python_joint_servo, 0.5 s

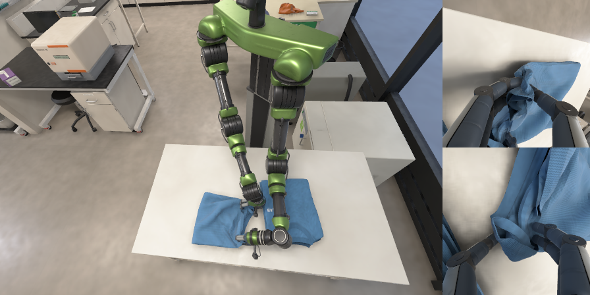R joints -62 46 32 20 -72 103, 381 325 828, 23 -24 -94, 64 -69 33, 51, tips 0 -34 145, 12 34 146, -12 34 146. L joints 43 15 79 67 -93 92, 536 428 867, 29 -34 -89, 59 -67 45, 3, tips 0 20 144, 12 1 144, -12 0 145. Torso joints 664. Base. Camera 667 536 1960, -33 -46 -83, -73 67 -8
right.servo_j([-1.080, 0.800, 0.557, 0.356, -1.250, 1.801])
right.gripper.move(0.051)
right.move_thumb(0.000, -0.034, 0.145)
right.move_index(0.012, 0.034, 0.146)
right.move_middle(-0.012, 0.034, 0.146)
left.servo_j([0.757, 0.261, 1.372, 1.163, -1.629, 1.609])
left.gripper.move(0.003)
left.move_thumb(0.000, 0.020, 0.144)
left.move_index(0.012, 0.001, 0.144)
left.move_middle(-0.012, 0.000, 0.145)
torso.move(0.664)
base.move(0.000, 0.000, 0.000)

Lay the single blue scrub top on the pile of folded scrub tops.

right.servo_j([-1.081, 0.805, 0.538, 0.330, -1.243, 1.806])
right.gripper.move(0.036)
right.move_thumb(0.000, -0.026, 0.145)
right.move_index(0.012, 0.025, 0.147)
right.move_middle(-0.012, 0.026, 0.146)
left.servo_j([0.757, 0.261, 1.372, 1.164, -1.629, 1.610])
left.gripper.move(0.000)
left.move_thumb(0.000, -0.008, 0.130)
left.move_index(0.012, 0.020, 0.133)
left.move_middle(-0.012, 0.020, 0.132)
